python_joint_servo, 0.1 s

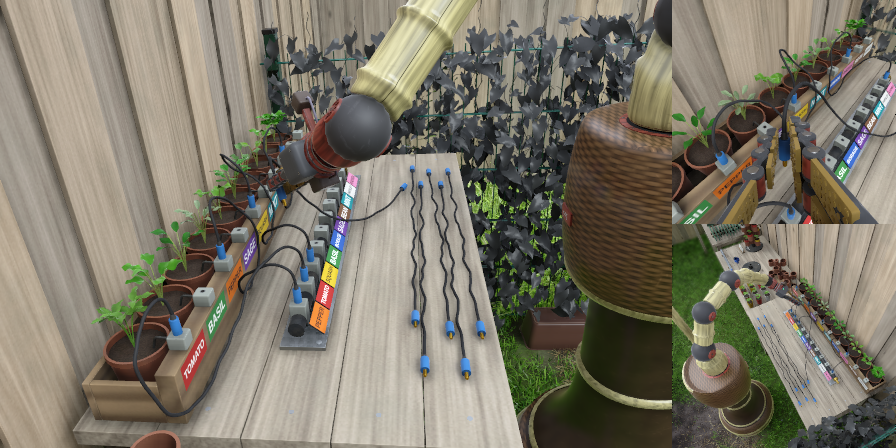R joints -35 32 42 61 -71 64 -51, 736 202 238, 55 -65 -52, -76 -65 2, 12. Torso joints 313. Base. Camera 524 1026 579, 13 -88 -45, -99 -11 -7
arm.servo_j([-0.605, 0.565, 0.735, 1.068, -1.234, 1.125, -0.891])
arm.gripper.move(0.012)
torso.move(0.313)
base.move(0.000, 0.000, 0.000)

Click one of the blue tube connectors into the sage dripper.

arm.servo_j([-0.564, 0.582, 0.847, 1.073, -1.601, 1.149, -0.687])
arm.gripper.move(0.000)
